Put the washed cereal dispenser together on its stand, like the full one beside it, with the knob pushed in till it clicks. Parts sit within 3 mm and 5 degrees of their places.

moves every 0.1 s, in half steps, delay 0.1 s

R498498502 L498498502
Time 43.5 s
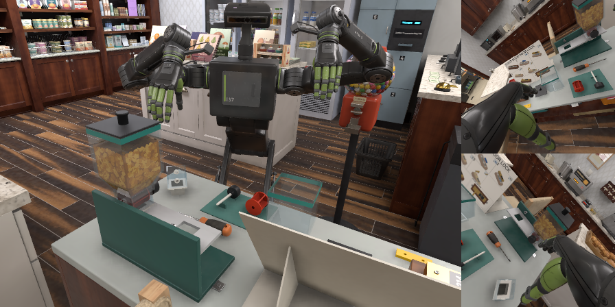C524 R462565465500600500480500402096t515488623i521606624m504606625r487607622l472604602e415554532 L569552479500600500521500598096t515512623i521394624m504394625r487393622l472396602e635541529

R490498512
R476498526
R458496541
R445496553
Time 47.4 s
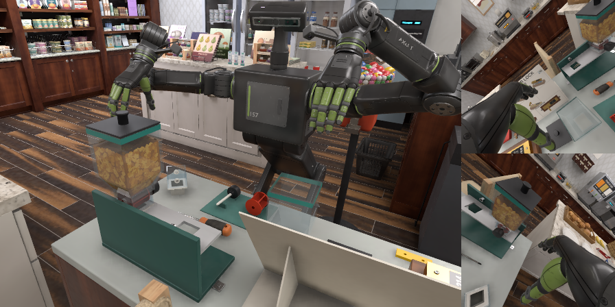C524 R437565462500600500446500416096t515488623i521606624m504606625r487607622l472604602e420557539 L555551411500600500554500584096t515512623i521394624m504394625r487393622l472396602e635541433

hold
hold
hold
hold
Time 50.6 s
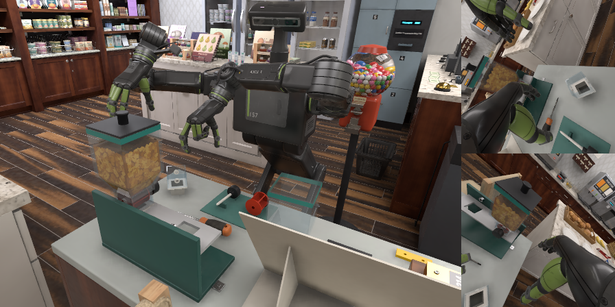C524 R437565461500600500446501416096t515488623i521606624m504606625r487607622l472604602e420557539 L481591461509598482592499539078t515499625i524407625m506407625r490460566l478461560e560534427

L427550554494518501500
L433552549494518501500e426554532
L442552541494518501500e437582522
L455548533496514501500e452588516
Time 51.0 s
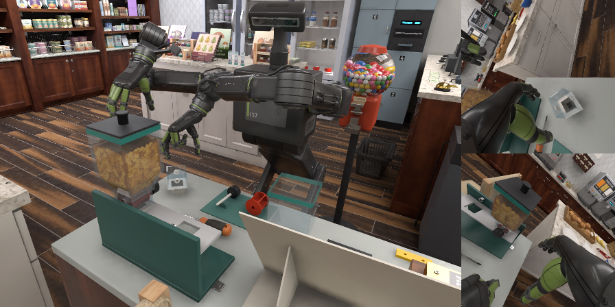C524 R437565462500600500446500416096t515488623i521606624m504606625r487607622l472604602e420557539 L465603472507597477597499526078t515499625i524407625m506407625r490460566l478461560e542541435

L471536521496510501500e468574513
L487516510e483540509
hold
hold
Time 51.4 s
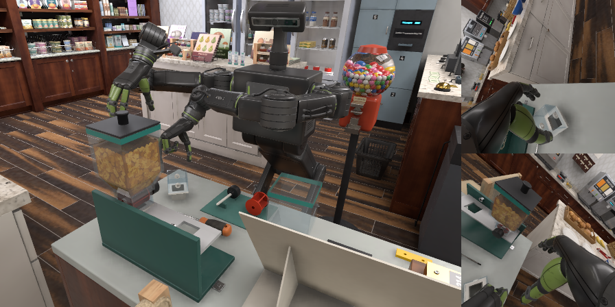C524 R437565461500600500446501416096t515488623i521606624m504606625r487607622l472604602e420557538 L459610476506596474598500520078t515499625i524407625m506407625r490460566l478461560e535556438

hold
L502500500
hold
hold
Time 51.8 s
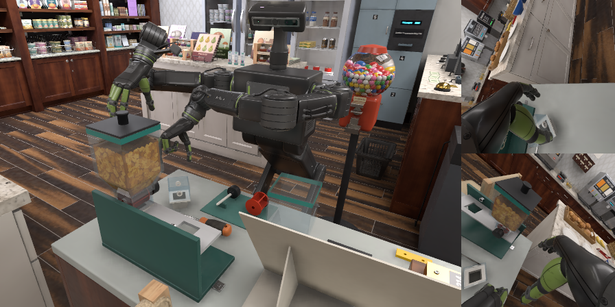C524 R437565461500600500446500416096t515488623i521606624m504606625r487607622l472604602e420557539 L459610476505596474598500520078t515499625i524407625m506407625r490460566l478461560e535556438

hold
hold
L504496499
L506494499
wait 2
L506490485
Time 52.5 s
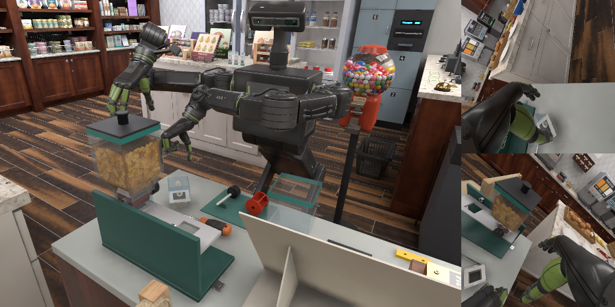C524 R437565461500600500446501416096t515488623i521606624m504606625r487607622l472604602e420557539 L459609476505596474598500520078t515499625i524407625m506407625r490460566l478461560e535556438

L511482468
L517480451502500500500
L519482440
L519492438500498500500
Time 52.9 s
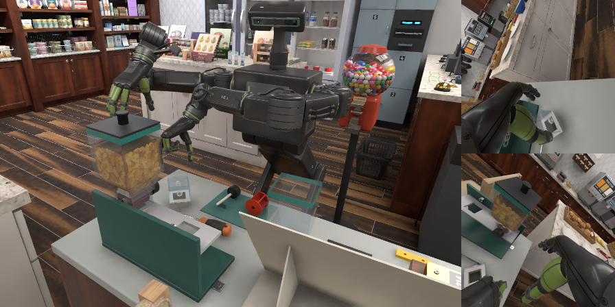C524 R437565461500600500446501416096t515488623i521606624m504606625r487607622l472604602e420557539 L461607469506597475598500520078t515499625i524407625m506407625r490460566l478461560e540555434

L518506445
L514518457
L510520472
L506514487
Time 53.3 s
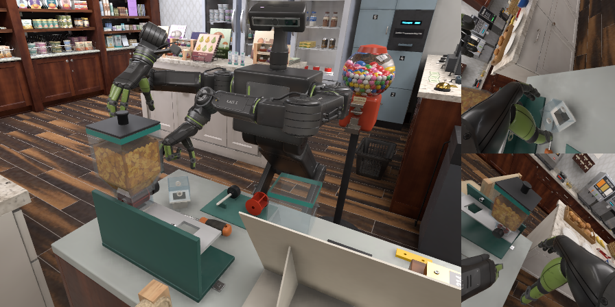C524 R437565461500600500446501416096t515488623i521606624m504606625r487607622l472604602e420557539 L464608457506597475598500521078t515499625i524407625m506407625r490460566l478461560e547556428

hold
hold
hold
L502506500
L502518500502498502500
